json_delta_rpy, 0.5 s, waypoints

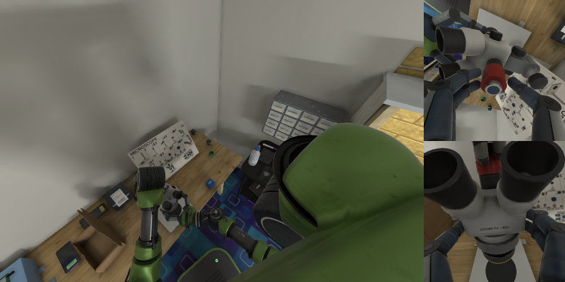R 437 -48 968, 96 28 -6, 28 -96 -1, 86, tips 0 -52 145, 12 51 146, -12 51 146. L 484 -31 1068, 12 -17 -98, 86 51 2, 42, tips 0 30 146, 12 -29 147, -12 -29 147. Base. Camera 97 -48 1707, 55 -40 -73, -59 -81 0

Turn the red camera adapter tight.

{"right": {"position": {"x": 0.0, "y": 0.4, "z": 0.6}, "rotation": {"roll": -0.6, "pitch": -0.2, "yaw": 0.2}, "grip": 0.57, "thumb": {"thumb_x": 0.0, "thumb_y": 25.2, "thumb_z": -1.9}, "index": {"index_x": 0.0, "index_y": -19.9, "index_z": -0.8}, "middle": {"middle_x": 0.0, "middle_y": -20.6, "middle_z": -0.9}}, "left": {"position": {"x": -0.1, "y": 0.1, "z": 0.1}, "grip": 0.13, "thumb": {"thumb_x": 0.0, "thumb_y": -24.7, "thumb_z": -7.9}, "index": {"index_x": 0.0, "index_y": 19.8, "index_z": -4.7}, "middle": {"middle_x": 0.0, "middle_y": 21.3, "middle_z": -5.8}}, "base": {"forward": -0.1, "left": -0.1, "turn_left": 0.0}}
